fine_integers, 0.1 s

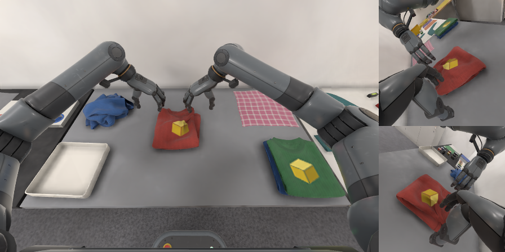R 585 -45 868, -1 -8 -100, -1 100 -8, 70, tips 17 4 124, 27 90 125, 6 90 125, -16 90 121. L 589 164 871, 1 7 -100, 0 100 7, 69, tips 17 -4 124, 27 -89 125, 6 -90 124, -16 -90 121. Base. Head 0 50. Camera 127 0 1295, 64 0 -77, 0 -100 0
58539,-4473,86783,104,-31252,1260,6972,1667,363,12367,2746,8952,12477,560,9019,12464,-1648,9027,12091,58938,16427,87067,3,31345,1122,6932,1662,-370,12354,2745,-8929,12455,560,-8975,12436,-1646,-9013,12106,0,0,0,7,8723

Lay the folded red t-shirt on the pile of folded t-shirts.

58556,-4343,86662,106,-31260,988,6993,1676,327,12365,2757,8963,12478,560,8997,12462,-1648,8927,12091,59056,16005,87045,3,31356,848,6800,1662,-570,12354,2714,-8906,12451,560,-8943,12439,-1646,-8913,12106,0,0,-1,13,8722
